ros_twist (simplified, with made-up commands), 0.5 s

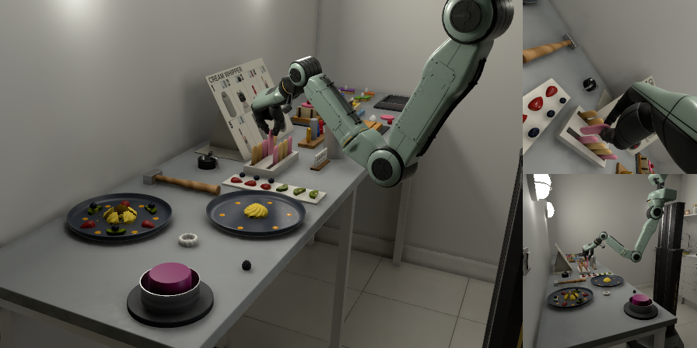R 623 -251 149, 2 -43 -90, 99 -13 8, 0, tips 20 41 149, 22 65 150, 8 53 79, -13 50 70. Base. Camera 35 1364 672, 33 -87 -36, -93 -37 3

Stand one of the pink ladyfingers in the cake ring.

twist: {linear: {x: -0.022, y: 0.196, z: 0.065}, angular: {x: 0.00, y: 0.00, z: 0.45}}
gripper: {position: 0.001}
thumb: {thumb_x: 0.000, thumb_y: 0.000, thumb_z: 0.000}
index: {index_x: 0.000, index_y: 0.000, index_z: 0.000}
middle: {middle_x: 0.000, middle_y: 0.000, middle_z: 0.000}
ring: {ring_x: 0.000, ring_y: 0.000, ring_z: 0.000}
cmd_vel: {linear: {x: 0.000, y: 0.000}, angular: {z: 0.000}}
